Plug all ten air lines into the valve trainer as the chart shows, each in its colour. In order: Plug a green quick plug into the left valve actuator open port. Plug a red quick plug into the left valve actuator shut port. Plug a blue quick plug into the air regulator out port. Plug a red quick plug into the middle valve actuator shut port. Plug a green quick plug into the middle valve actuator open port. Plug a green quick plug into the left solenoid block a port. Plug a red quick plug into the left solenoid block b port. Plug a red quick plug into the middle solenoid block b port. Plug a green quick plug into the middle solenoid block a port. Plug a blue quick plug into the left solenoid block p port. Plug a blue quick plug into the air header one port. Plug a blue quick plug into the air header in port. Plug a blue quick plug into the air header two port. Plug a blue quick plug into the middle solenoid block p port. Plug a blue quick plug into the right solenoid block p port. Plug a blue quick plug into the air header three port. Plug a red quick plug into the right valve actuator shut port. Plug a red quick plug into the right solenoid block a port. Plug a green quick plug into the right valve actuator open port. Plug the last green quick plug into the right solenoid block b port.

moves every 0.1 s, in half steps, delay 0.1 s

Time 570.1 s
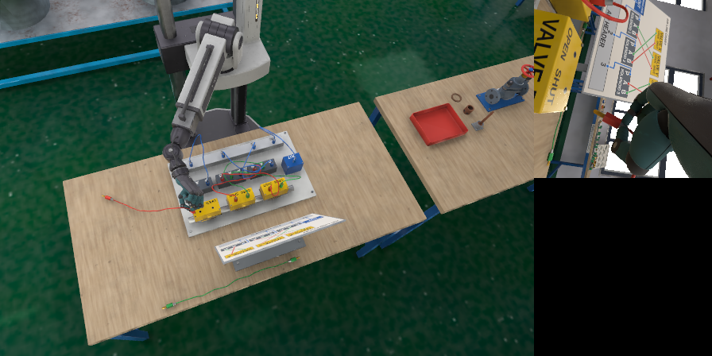C565 R452819361484542411595483475000t518539603i519557604m507533570r492529564l483531557e440794434

R528508518498466530500
R523514515501470525500
R517520511501476521500
R511522507503482514500
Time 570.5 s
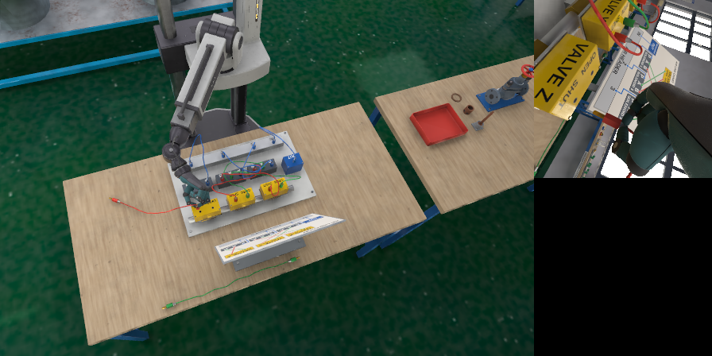C565 R457822365496539408600502496000t517539603i519556604m507533570r492529564l483531557e439792433

R508514504503488508500t501507496i502493495
Rt501505498i501495497
Rt500504498i500496497
Ri500496498m500500501l500500501
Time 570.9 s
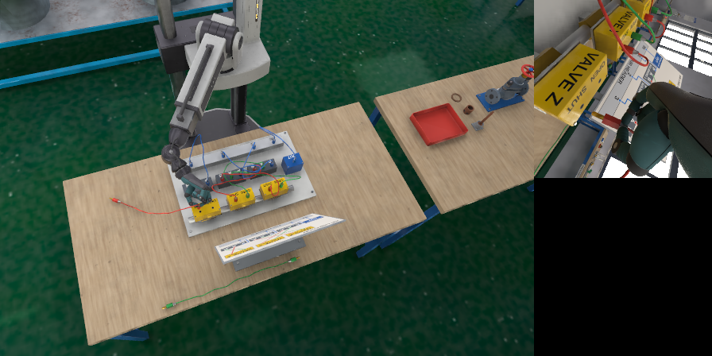C565 R458823366499540408600505502000t517539604i519557603m507533570r492529564l483531557e439793432

Rm500500502r499500499l501500502
Rt501504498
hold
hold
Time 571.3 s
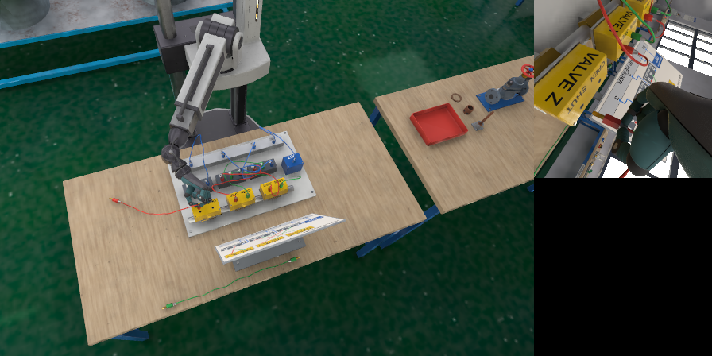C565 R458823365499540408600505502000t518538604i519557604m507533572r492529565l483531558e439793432

hold
hold
R499508498497500497500
R499516498494500494500
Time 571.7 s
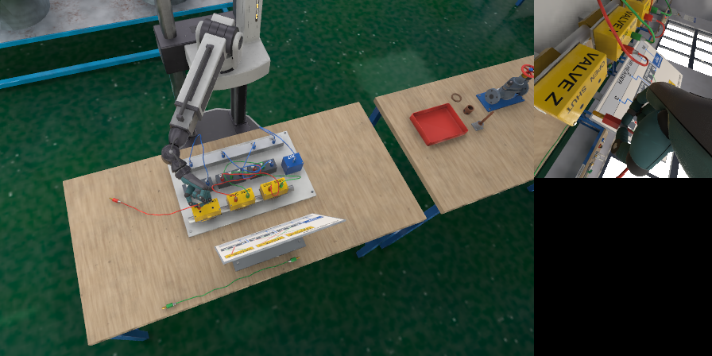C565 R458824365500539408600504502000t518538604i519557604m507533572r492529565l483531558e439794432

R499518498493500492500
R499516498493500492500
R499516498
R501514497497500499500
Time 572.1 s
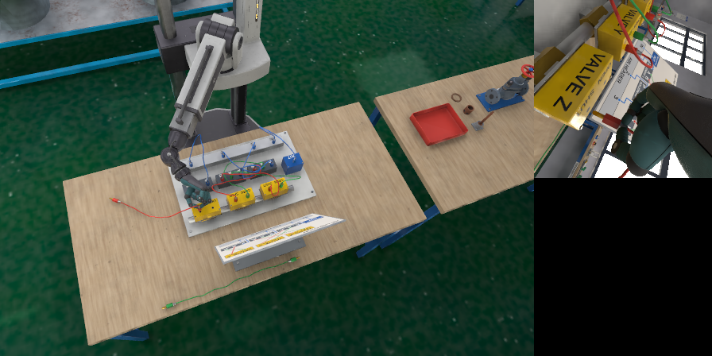C565 R458827365502535406600499501000t518538604i519557604m507533572r492529565l483531558e437799433

R501510497
R501510497
R500510500
R501510502
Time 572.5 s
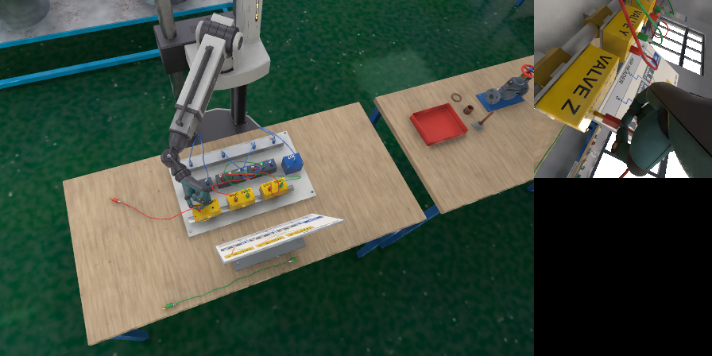C565 R458829365502534406600499501000t518538604i519557604m507533572r492529565l483531558e437801433

R502508499
R501508497
Rt501505497i501495497l501500501
Rt501506496i501494496m500500499
